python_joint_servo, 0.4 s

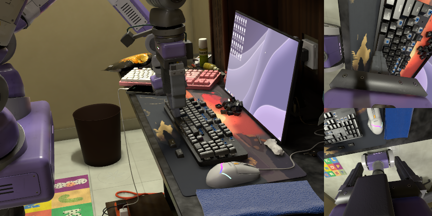R joints -30 30 -14 106 -16 51 28, 428 -71 227, 0 0 -100, 0 -100 0, 94. L joints 21 46 3 98 -44 27 -71, 500 301 42, 16 1 -99, 99 2 16, 0. Torso joints 205. Camera 221 -1168 608, 15 93 -35, 98 -19 -8
right.servo_j([-0.523, 0.526, -0.247, 1.858, -0.271, 0.895, 0.485])
right.gripper.move(0.094)
left.servo_j([0.362, 0.807, 0.061, 1.712, -0.774, 0.475, -1.235])
left.gripper.move(0.000)
torso.move(0.205)

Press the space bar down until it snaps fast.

right.servo_j([-0.522, 0.529, -0.246, 1.853, -0.270, 0.899, 0.484])
left.servo_j([0.363, 0.812, 0.063, 1.707, -0.772, 0.481, -1.238])
torso.move(0.204)
